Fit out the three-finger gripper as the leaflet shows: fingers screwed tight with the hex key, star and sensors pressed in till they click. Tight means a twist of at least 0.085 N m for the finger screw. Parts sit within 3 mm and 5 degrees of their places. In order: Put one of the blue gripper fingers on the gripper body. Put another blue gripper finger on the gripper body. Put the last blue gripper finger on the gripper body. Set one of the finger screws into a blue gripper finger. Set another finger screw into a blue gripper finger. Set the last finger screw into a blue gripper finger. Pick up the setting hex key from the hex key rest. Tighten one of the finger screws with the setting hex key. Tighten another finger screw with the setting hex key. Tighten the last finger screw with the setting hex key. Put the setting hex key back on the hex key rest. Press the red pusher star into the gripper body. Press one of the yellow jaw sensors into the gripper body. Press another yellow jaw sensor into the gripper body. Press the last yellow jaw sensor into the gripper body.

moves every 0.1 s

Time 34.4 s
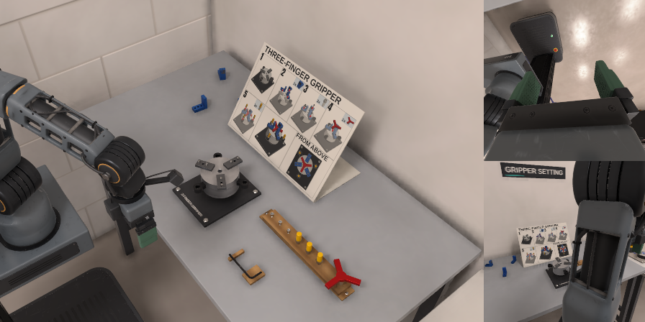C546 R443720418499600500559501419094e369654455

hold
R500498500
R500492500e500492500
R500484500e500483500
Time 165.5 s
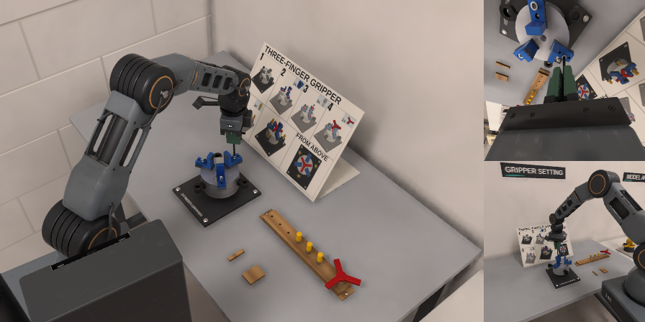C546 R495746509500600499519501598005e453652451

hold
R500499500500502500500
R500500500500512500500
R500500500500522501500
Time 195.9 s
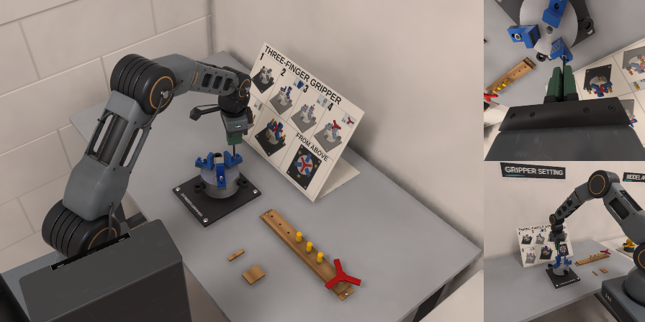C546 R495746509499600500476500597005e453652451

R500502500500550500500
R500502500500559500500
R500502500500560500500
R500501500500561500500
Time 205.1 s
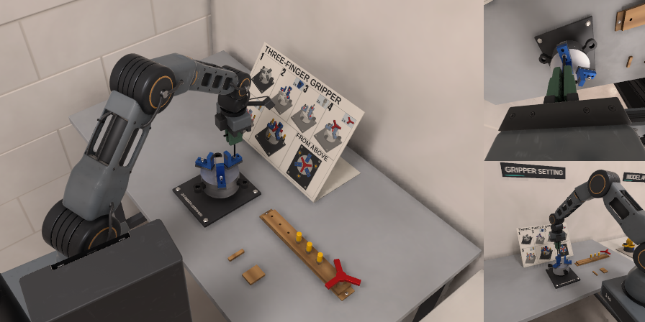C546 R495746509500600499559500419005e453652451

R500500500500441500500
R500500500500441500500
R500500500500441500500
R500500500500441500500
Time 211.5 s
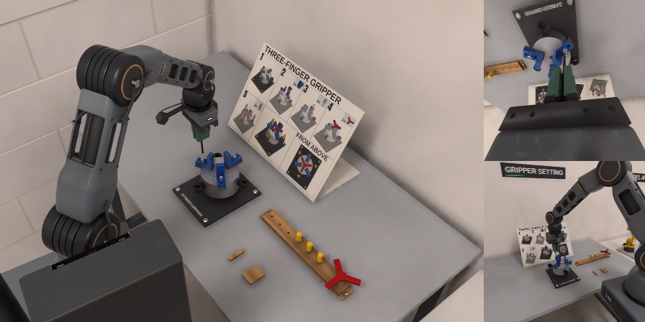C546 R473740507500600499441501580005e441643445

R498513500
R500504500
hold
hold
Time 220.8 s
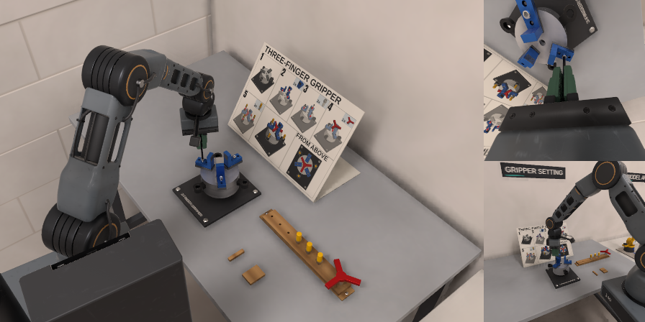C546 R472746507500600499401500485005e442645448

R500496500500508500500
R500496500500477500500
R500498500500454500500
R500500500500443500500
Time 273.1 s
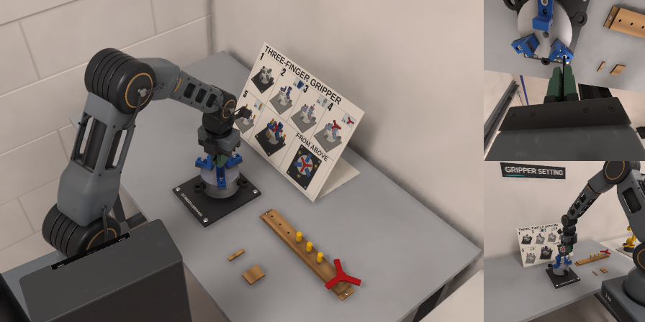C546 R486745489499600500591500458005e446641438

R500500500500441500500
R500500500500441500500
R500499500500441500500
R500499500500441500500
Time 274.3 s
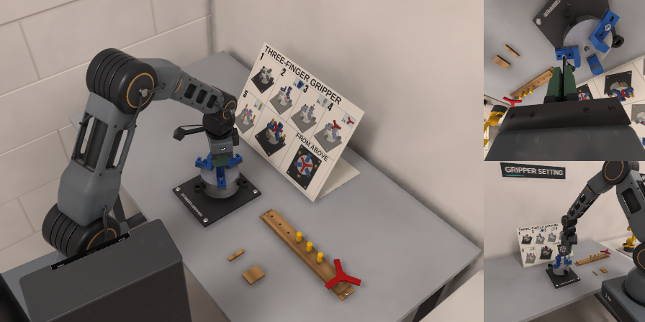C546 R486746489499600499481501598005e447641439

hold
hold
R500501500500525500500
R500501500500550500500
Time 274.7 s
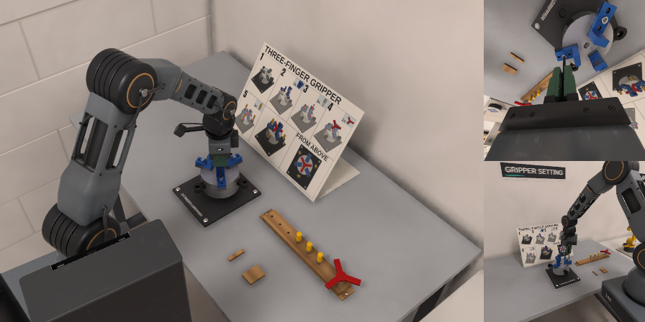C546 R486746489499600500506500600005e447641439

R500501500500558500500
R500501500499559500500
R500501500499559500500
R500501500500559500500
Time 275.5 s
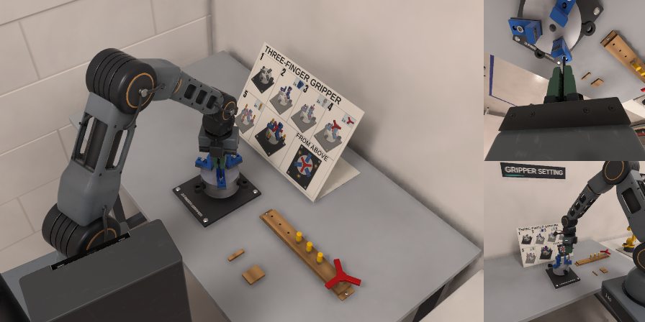C546 R486746489499600500597501474005e447641439

R500501500500559500500
R500500500500559500500
R500500500500559500500
R500500500500558500500
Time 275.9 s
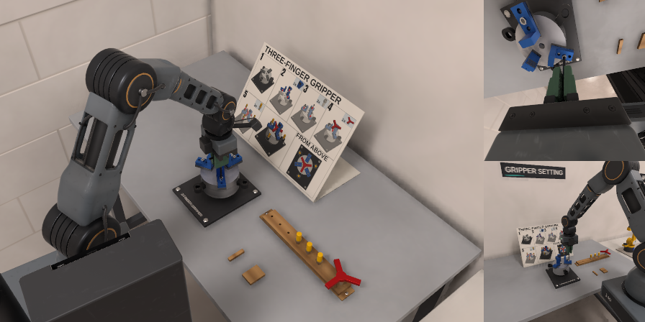C546 R486746489499600500541500409005e446641439

R500500500500559500500
R501500500500559500500
R501500500500559500500
R501500500500559500500
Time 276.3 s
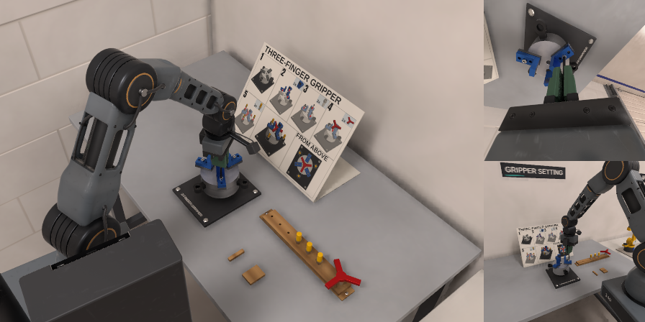C546 R486746489499600500455499411005e447641439

R500500500499559500500
R500500500499559500500
R500500500500558499500
R500500500500558499500
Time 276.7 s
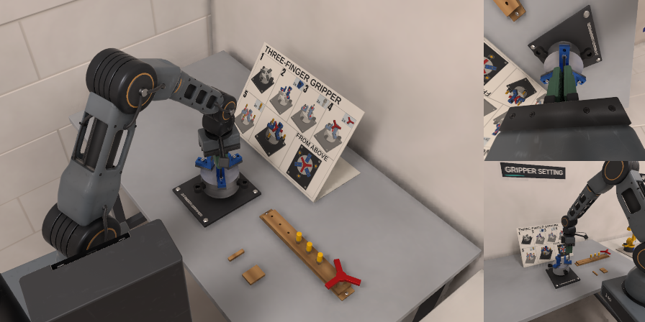C546 R486746489499600500406499467005e447641439

R500500500500559500500
R500500500500555500500
R500498500500534500500
R500496500500508500500
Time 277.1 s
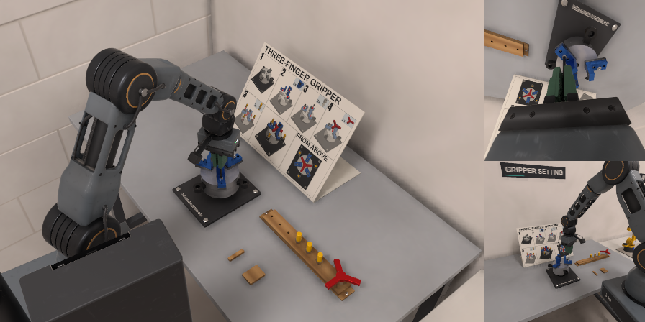C546 R486746489500600500408500539005e446641439

R500496500500477500500
R500498500500453500500
R500500500500443500500
R500500500500442500500
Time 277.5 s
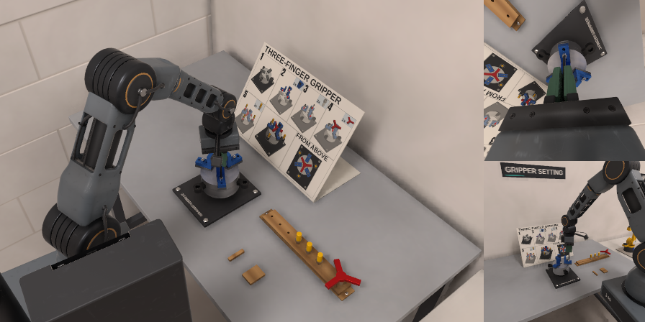C546 R486745489499600500401499484005e446641438

R500500500500441500500
R500500500500441500500
R500500500500442500500
R500500500500442500500
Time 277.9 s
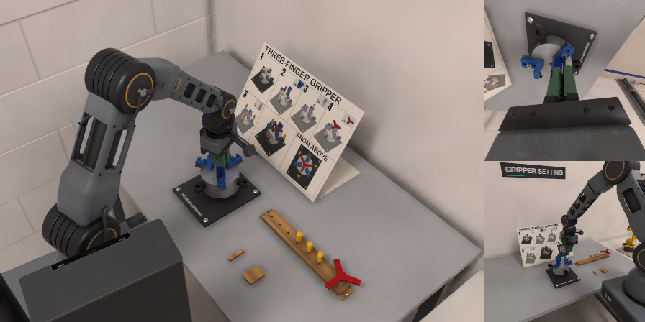C546 R486745489500600500460499409005e446641438

R500500500500441500500
R500500500500441500500
R500500500500441500500
R500500500500441500500
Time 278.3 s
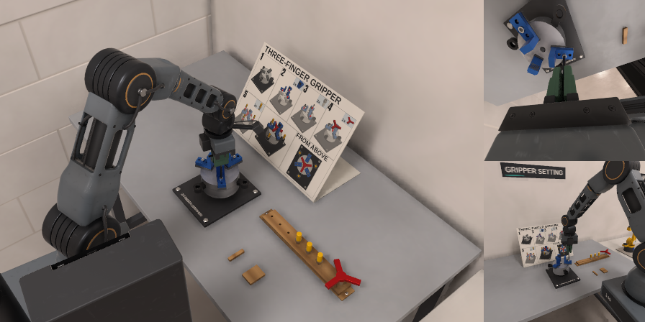C546 R486745489499600500545500411005e446641438

R500500500500441500500
R500500500500441500500
R500500500500441500500
R500500500500441500500
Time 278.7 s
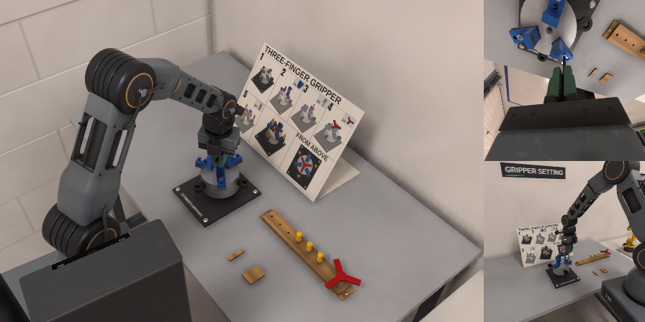C546 R486745489499600500598501479005e446641438

R500500500500441500500
R500500500500441500500
R500499500500441500500
R500499500500441500500
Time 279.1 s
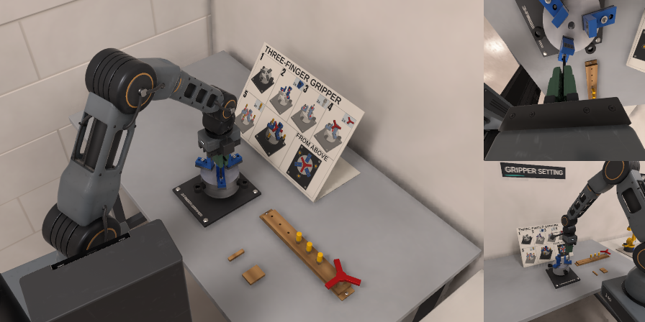C546 R486745489499600499578501563005e446641438

R500500500500441500500
R500500500501441500500
R500500500501441500500
R500500500500446500500
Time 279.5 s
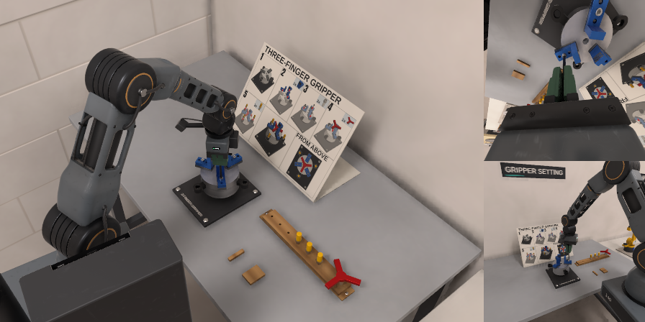C546 R486745489499600499501501600005e446641438

R500503500500466500500
R500505500500487500500
hold
hold
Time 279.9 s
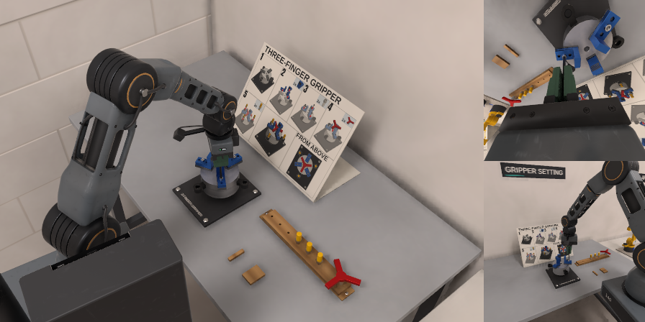C546 R486746489499600499480501598005e447641439

R500501500500525500500
R500501500500550500500
R500501500500558500500
R500501500500559500500
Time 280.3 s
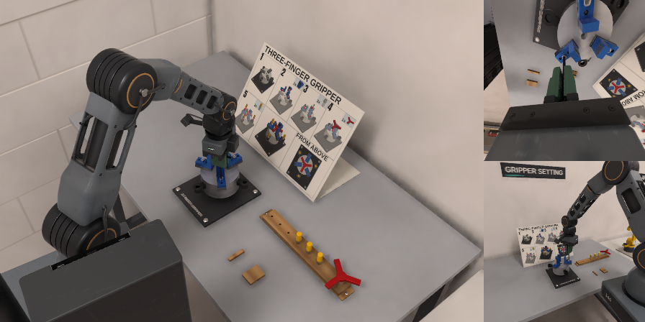C546 R486746489499600500547501588005e447641439

R500501500500560500500
R500501500500560500500
R500501500499559500500
R500501500499559500500
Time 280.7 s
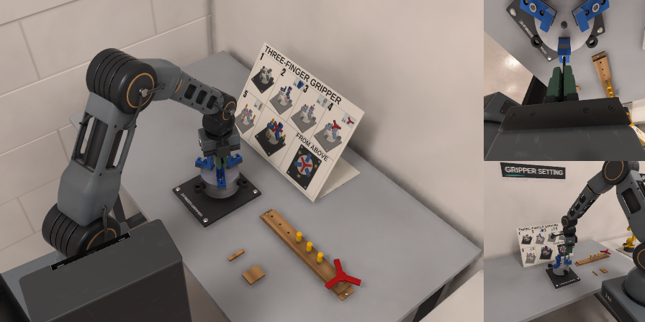C546 R486746489499600499598501519005e447641439

R500501500500560500500
R500501500500560500500
R500501500500559500500
R500501500500559500500
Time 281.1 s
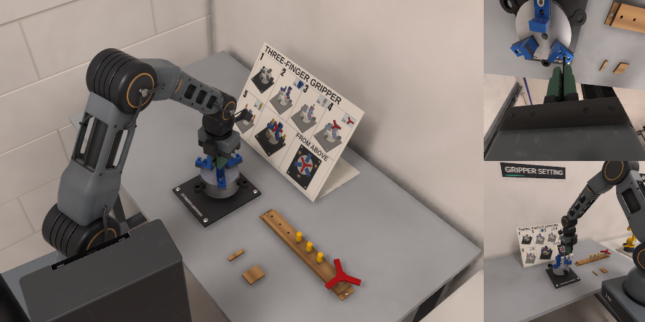C546 R486746489499600499583500444005e447641439

R500501500500559500500
R500501500500559500500
R500501500500559500500
R500501500500559500500
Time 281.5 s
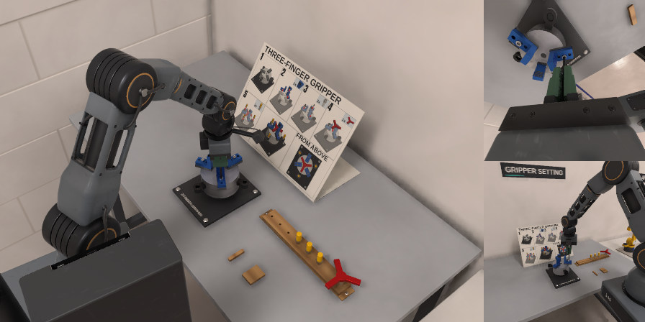C546 R486746489499600499509500400005e447641439

R500501500500558500500
R500501500500559500500
R500501500500559500500
R501501500500559500500
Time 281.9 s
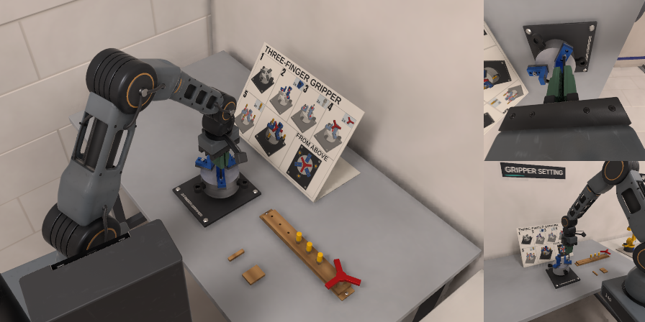C546 R486746489499600500421499438005e447641439

R500501500500559500500
R500500500500559500500
R500500500500559500500
R500500500500555500500
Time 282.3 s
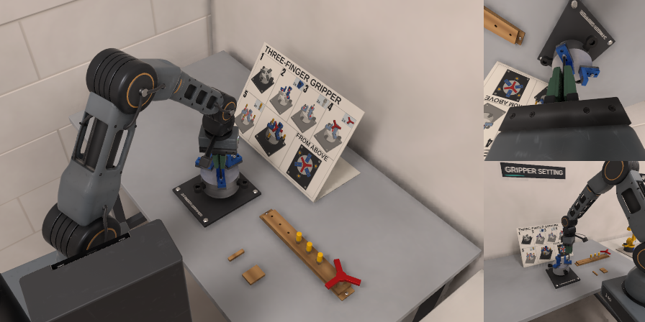C546 R486746489499600500402499522005e447641439

R500498500499534500500
R500496500499508500500
R500497500500477500500
R500498499500453500500
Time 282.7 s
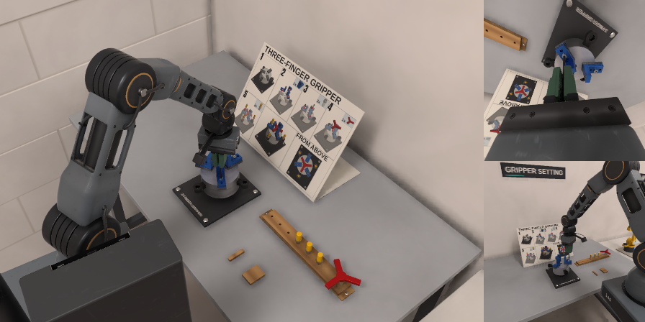C546 R486745489499600499401500516005e446641438

R500500500500443500500
R500500500500441500500
R500500500500441500500
R500500500500441501500
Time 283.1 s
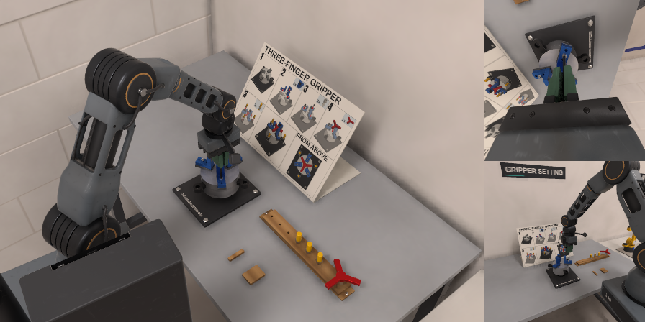C546 R486745489500600499425499434005e446641438

R500500500500442501500
R500500500500442500500
R500500500501441500500
R500500500500441500500
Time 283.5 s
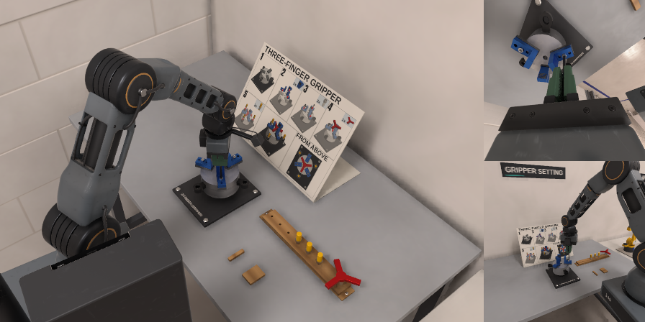C546 R486746489499600500503500400005e446641438

R500500500500441500500
R500500500500441500500
R500500500500441500500
R500500500500442500500
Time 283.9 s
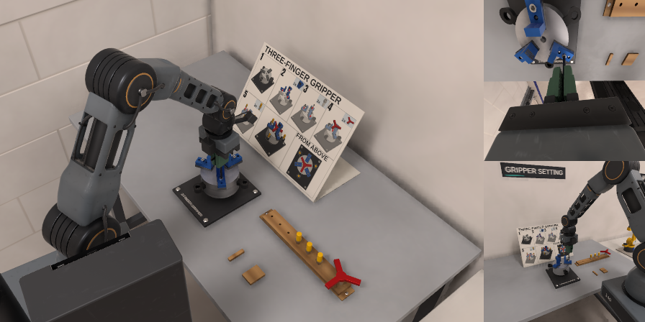C546 R486746489499600499573500431005e446641438

R500500500500442500500
R500500500500441500500
R500499500500441500500
R500499500500440500500
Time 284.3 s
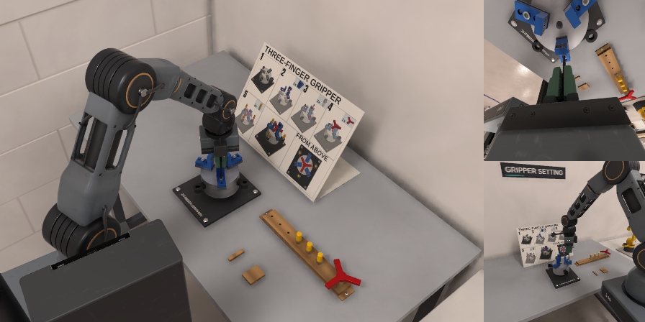C546 R486745489499600499597501523005e446641438

R500500500500441500500
R500500500500441500500
R500500500500441500500
R500500500500442500500
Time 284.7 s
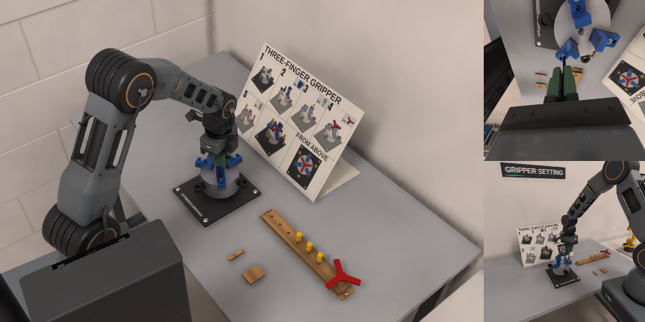C546 R486745489499600499544501590005e446641438

R500500500501441500500
R500500500501444500500
R500502500500466500500
R500505500500488500500
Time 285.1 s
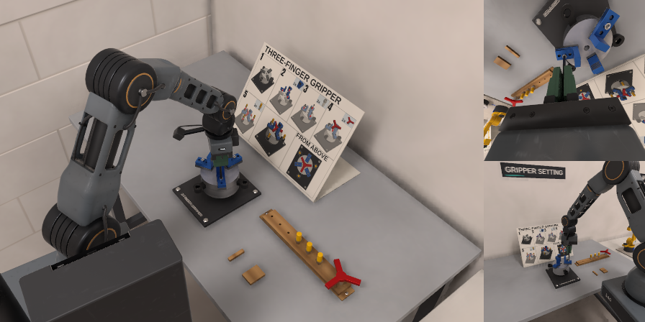C546 R486746489499600500482500598005e446641438

hold
hold
R500501500500525500500
R500501500499550500500
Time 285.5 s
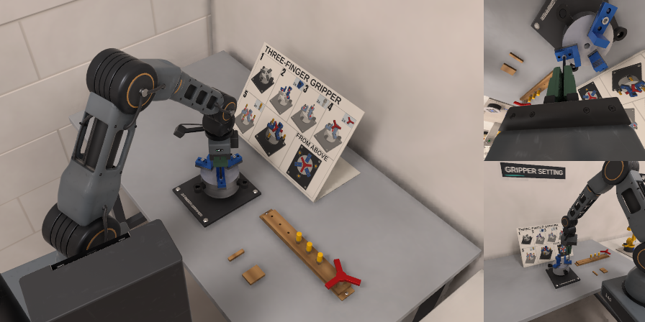C546 R486746489499600500505500600005e447641439

R500501500499559500500
R500501500500559500500
R500501500500560500500
R500501500500559500500
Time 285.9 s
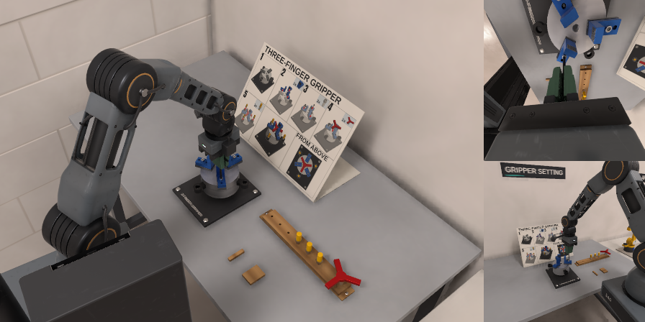C546 R486747489499600499581501559005e447641439

R500501500500559500500
R500501500500559500500
R500501500500560500500
R500501500500560500500
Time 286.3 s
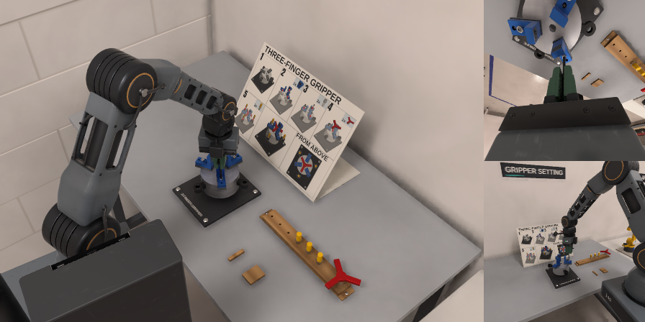C546 R486747489500600500599500485005e447641439

R500501500500559500500
R500501500500559500500
R500501500500559500500
R500501500500559500500
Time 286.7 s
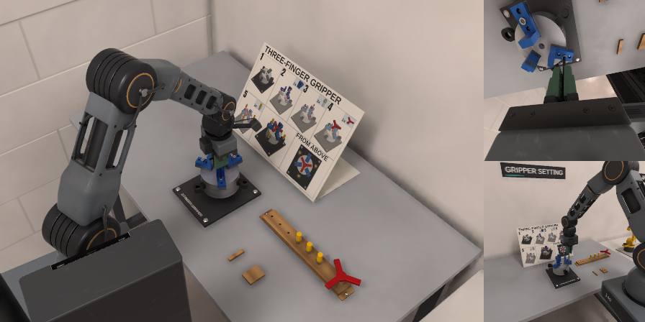C546 R486747489500600500542500409005e447641439

R500501500500559500500
R501501500500560500500
R501501500500559500500
R501501500500559500500
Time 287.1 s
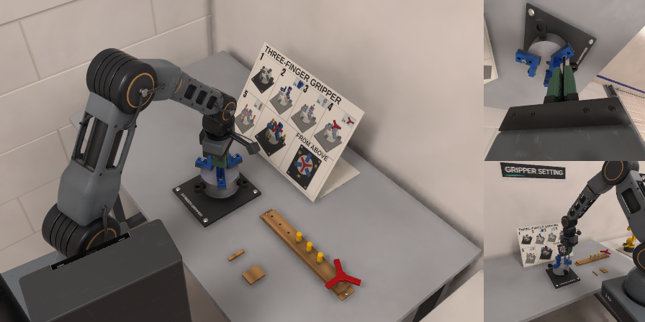C546 R486747489499600500456499410005e447641439

R500501500500560500500
R500501500500560500500
R500501500500559500500
R500501500499559500500
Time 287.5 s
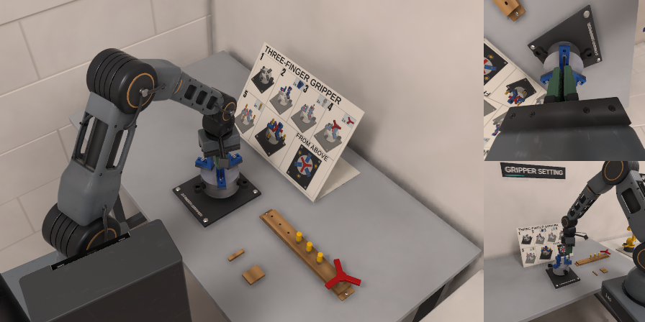C546 R486747489499600500406499467005e447641439

R500501500499559500500
R500500500500554500500
R500498499500535500500
R500497500500509500500
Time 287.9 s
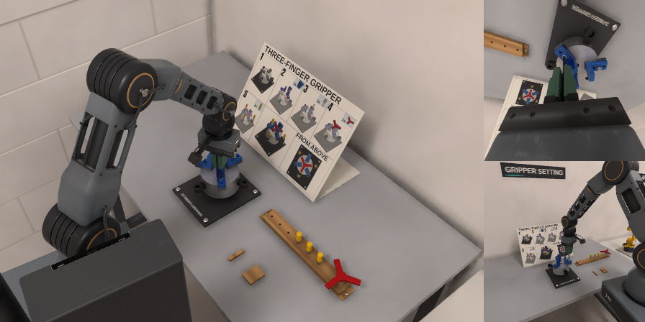C546 R486747489499600500408499539005e447641439

R500497500500477500500
R500498500500453500500
R500499500500443500500
R500500500500441500500
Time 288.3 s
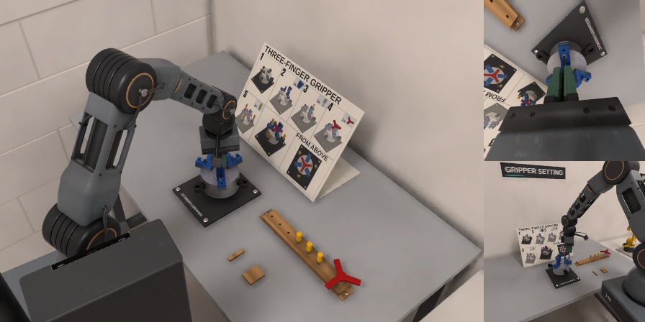C546 R486746489499600499404499473005e446641438

R500500500500441500500
R500500500500442500500
R500500500500441500500
R500500500500441500500
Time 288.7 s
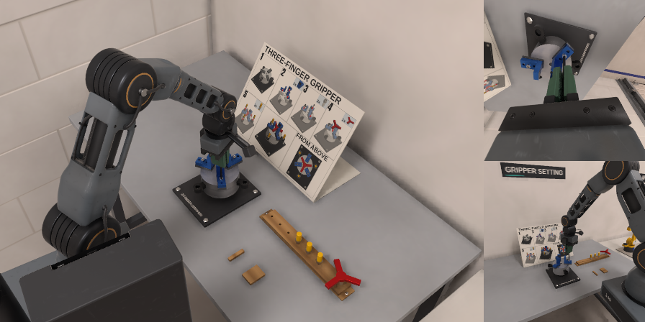C546 R486746489499600499460499408005e446641439

R500500500500441500500
R500500500500441500500
R500500500500441500500
R500500500500442500500
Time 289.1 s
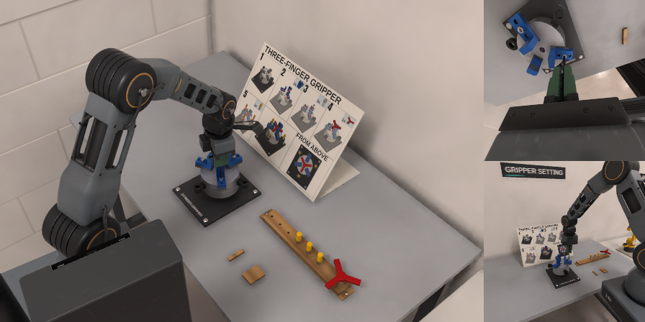C546 R486746489500600499546500411005e446641439

R500500500500441500500
R500500500500441500500
R500500500500441500500
R500500500500441500500
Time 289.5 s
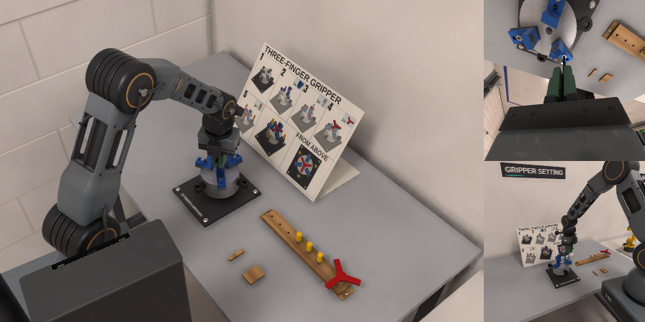C546 R486746489500600499598500480005e446641439

R500500500500441500500
R500500500500442500500
R500499500500442500500
R500499500500441500500
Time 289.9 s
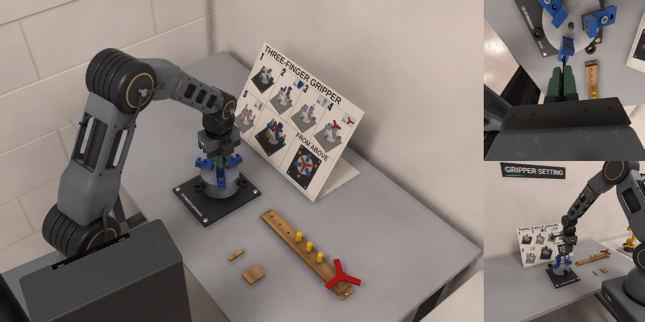C546 R486746489499600499578501563005e446641438

R500500500500441500500
R500500500500441500500
R500500500500441500500
R500500500500445500500
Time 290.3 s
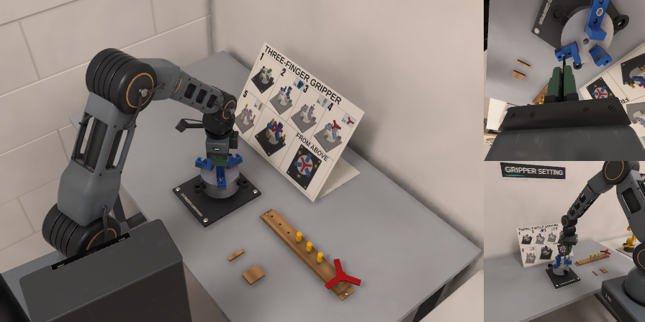C546 R486746489499600499501501600005e446641439

R500503500500466500500
R499505500500488500500
hold
R500502500
hold
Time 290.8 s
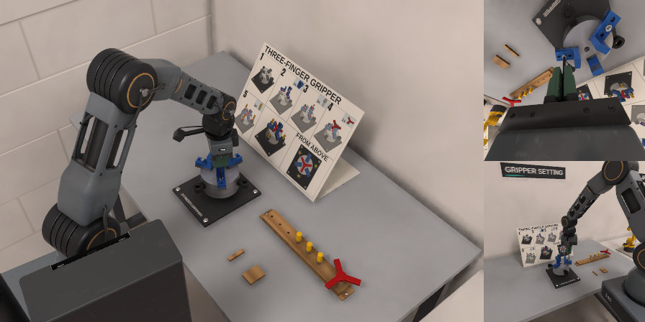C546 R486747489500600499481501598005e447641439

hold
R500502500500522500500
R500502500500544500500
R500502500500552500500
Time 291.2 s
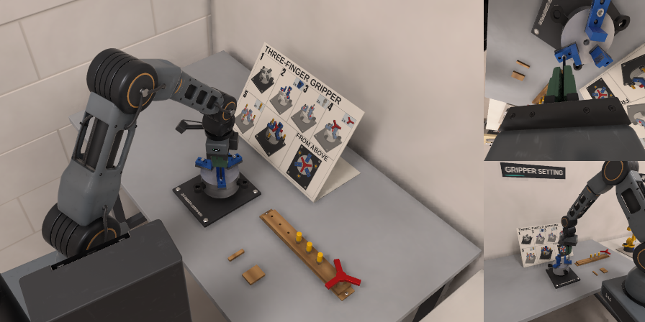C546 R486747489499600499521501598005e447641439

R500502500500553500500
R500502500500554500500
R500502500500553500500
R500502500500553500500
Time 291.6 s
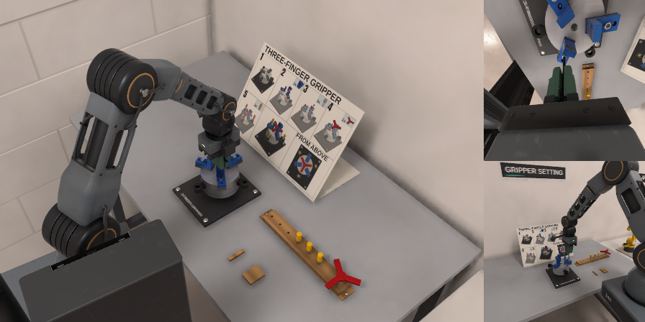C546 R486747489499600499578501562005e447641439

R500502500500553500500
R500502500500553500500
R500501500500553500500
R500501500500554500500
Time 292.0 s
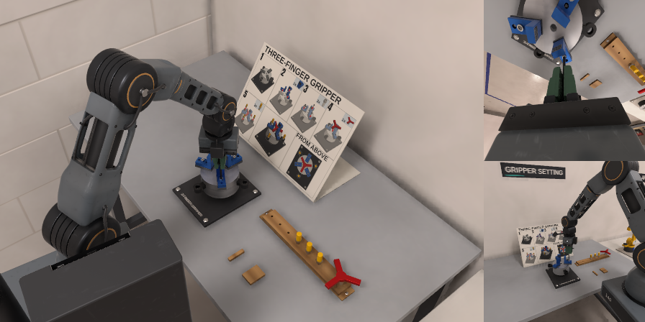C546 R486747489499600499598500479005e447641439

R500501500500553500500
R500501500500553500500
R500501500500553500500
R500501500500554500500
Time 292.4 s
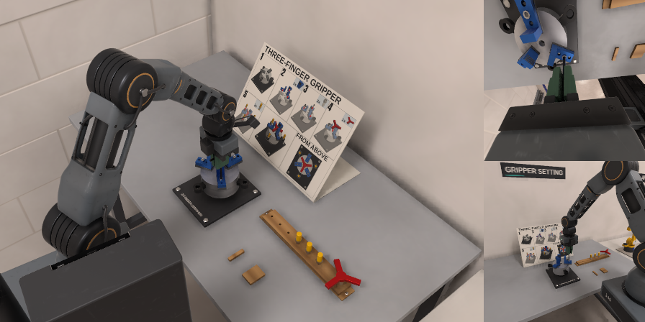C546 R486747489499600499562500422005e447641439

R500501500500551500500
R500501500500542500500
R500501500500533500500
R500501500500528500500
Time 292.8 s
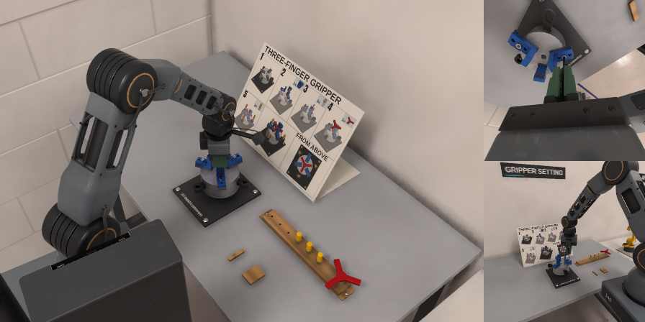C546 R486747489499600500499499400005e447641439

R500501500500527500500
R500501500500527500500
R500501500500525500500
R500501500500516500500
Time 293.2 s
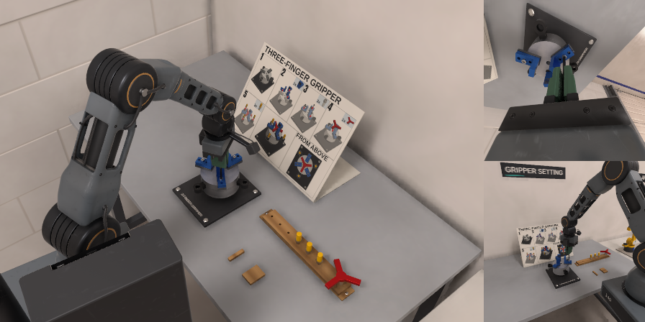C546 R486747489500600500464499407005e447641439

hold
hold
R501501500500497500500
R501499500500494500500
